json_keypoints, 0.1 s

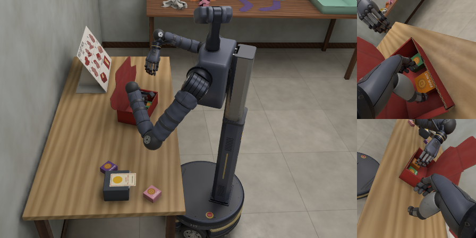R 433 -248 925, 0 3 -100, -2 100 3, 43, tips 15 17 124, 21 76 125, 4 76 125, -13 77 122, -28 78 110. L 410 37 851, 2 0 -100, -3 100 0, 74, tips 15 -2 124, 21 -91 126, 4 -92 125, -13 -92 121, -27 -93 108. Base. Camera -214 1536 2069, 20 -75 -62, -96 -29 4
{"right": {"points": [433.2, -250.9, 1044.8, 433.7, -279.6, 924.1, 432.8, -216.2, 925.7], "thumb": [15.0, 17.5, 124.2], "index": [21.0, 76.0, 125.3], "middle": [4.3, 75.8, 124.9], "ring": [-12.6, 76.5, 121.9], "little": [-28.0, 78.3, 109.5]}, "left": {"points": [407.3, 36.4, 970.8, 408.5, 84.2, 851.1, 410.9, -10.2, 850.7], "thumb": [15.0, -2.3, 124.5], "index": [21.2, -91.4, 125.7], "middle": [4.3, -92.1, 125.4], "ring": [-12.7, -92.3, 121.2], "little": [-27.4, -93.0, 107.8]}, "base": [0.0, 0.0, 0.000]}

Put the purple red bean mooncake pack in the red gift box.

{"right": {"points": [433.2, -250.8, 1044.9, 433.8, -279.6, 924.2, 432.8, -216.1, 925.7], "thumb": [14.3, 18.0, 124.8], "index": [20.9, 76.1, 125.3], "middle": [4.4, 75.9, 124.9], "ring": [-12.6, 75.8, 121.9], "little": [-27.9, 78.5, 109.5]}, "left": {"points": [407.2, 40.4, 1020.4, 407.7, 88.9, 900.6, 410.9, -6.8, 900.1], "thumb": [15.0, -1.8, 124.4], "index": [21.1, -91.9, 125.6], "middle": [4.4, -92.6, 125.4], "ring": [-12.7, -92.8, 121.1], "little": [-27.7, -94.1, 107.5]}}
